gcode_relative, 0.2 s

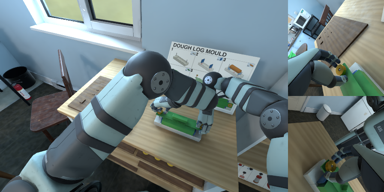R 488 -79 902, -1 1 -100, -98 -17 1, 33, tips 13 16 104, 20 62 105, 5 62 105, -8 34 55. L 492 113 906, 2 0 -100, 1 -100 0, 33, tips 12 -17 104, 20 -62 105, 5 -62 105, -8 -34 55. Base. Head 24 47. Camera 128 33 1400, 62 28 -73, 41 -91 0

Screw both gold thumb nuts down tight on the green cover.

T1 G91 G1 X-0.1 Y-1.0 Z0.2 A0.0 B0.0 C0.0 S33.6
T2 G91 G1 X0.4 Y0.3 Z-0.3
